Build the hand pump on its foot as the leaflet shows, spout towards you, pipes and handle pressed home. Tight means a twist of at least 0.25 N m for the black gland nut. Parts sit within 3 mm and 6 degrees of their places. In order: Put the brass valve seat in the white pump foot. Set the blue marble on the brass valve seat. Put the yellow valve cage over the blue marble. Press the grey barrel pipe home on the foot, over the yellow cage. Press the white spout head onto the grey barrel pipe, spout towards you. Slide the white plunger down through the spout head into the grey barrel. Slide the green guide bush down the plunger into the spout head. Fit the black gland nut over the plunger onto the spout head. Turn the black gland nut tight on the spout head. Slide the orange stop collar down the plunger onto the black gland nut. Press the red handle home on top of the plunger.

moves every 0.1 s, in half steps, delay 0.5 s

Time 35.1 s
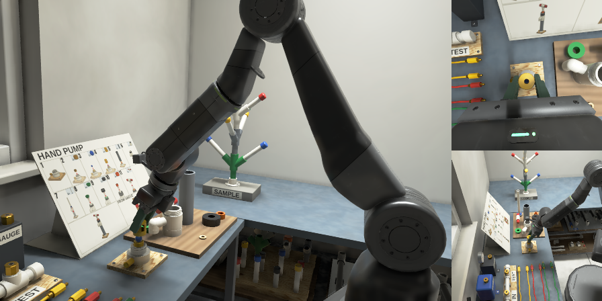C511 R450593460457589516536500593032e520467416

R503514500
R503512500
R501510498
R504510498
R503510500
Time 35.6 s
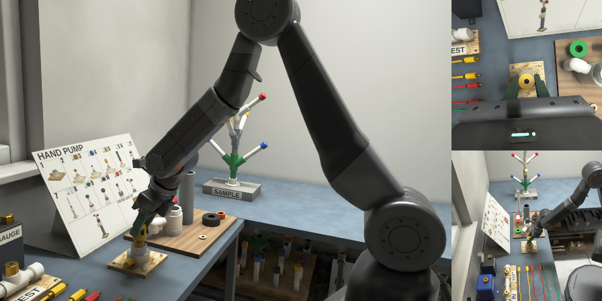C511 R450597460457589516535500594032e518469417

hold
hold
hold
R503498500500500500517
hold
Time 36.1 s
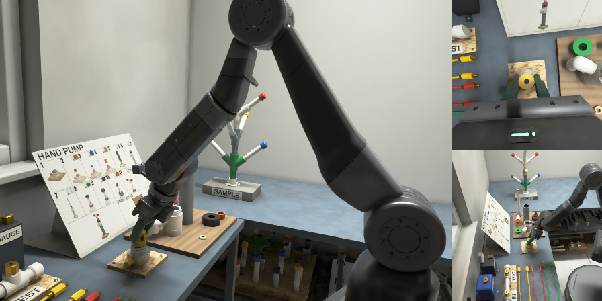C511 R450600460457589516535500594032e516471417

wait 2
R503498500
hold
R503490500
R503472500
R505452504
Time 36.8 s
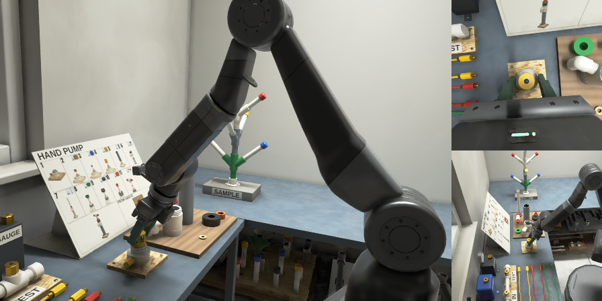C511 R450600460457589516535500593049e516471417

R508436515501504498500
R518432534500510497500
R529436556498514496500
R534442571498516496521
R539450578498518496500
R542456580498520496500
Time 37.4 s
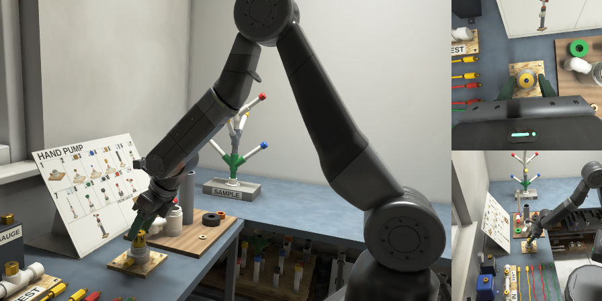C511 R451591461457589517537500593049e522466416

R542458583498522496500
R544462584498522496500
R542466586497520495500
R542468586497518495500
R542470586498518496500
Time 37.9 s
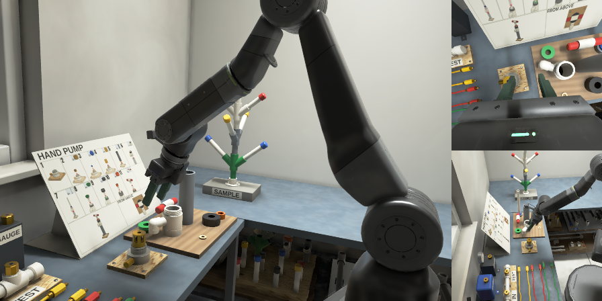C511 R460576480464591521551500586070e532461420

R539474581500516497500
R536480575498512499500
R527490557498508499500
R516500534
R507504516
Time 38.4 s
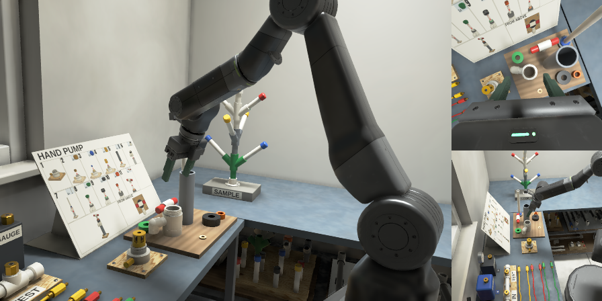C511 R470568502471593524565500576070e536462428

R504504508
R502502504
hold
hold
hold
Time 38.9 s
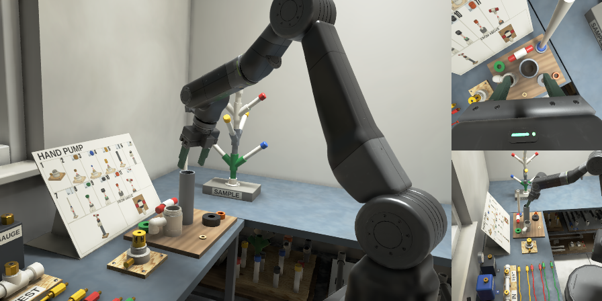C511 R477565517474593525571500571070e537465435

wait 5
R500498497
hold
hold
hold
R497516503
R492534509
R488544511502500501500
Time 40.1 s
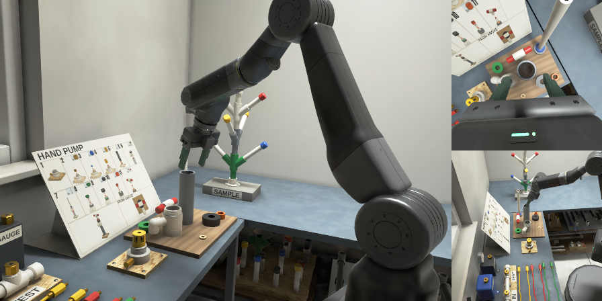C511 R477565518474593525571500571070e537465436

R488544511
R491538508
R492532506
R496522505
R497514503
R497510503
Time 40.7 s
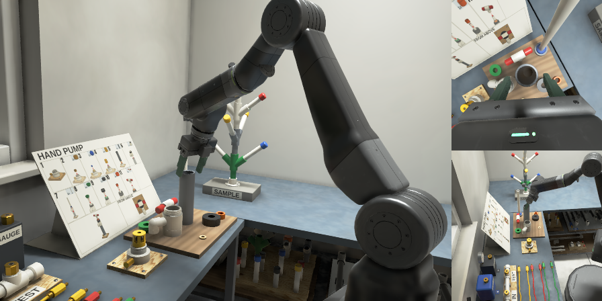C511 R475575521474593526571500571070e532469440

R499510502
R500506500
hold
R501498498500500500460
R501498498500500500460
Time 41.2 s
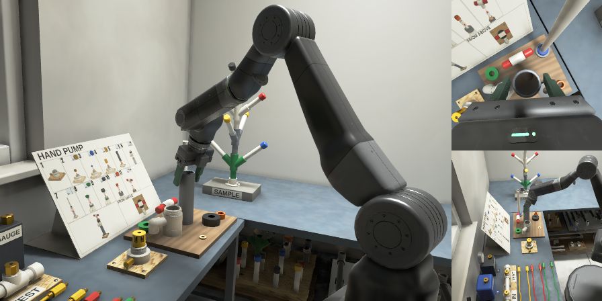C511 R473581522474593526571500571070e529473443

R501498498500500500460
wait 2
R501498498500500500460
R501498498500500500490
R501498498500500500490
R501498498500500500490
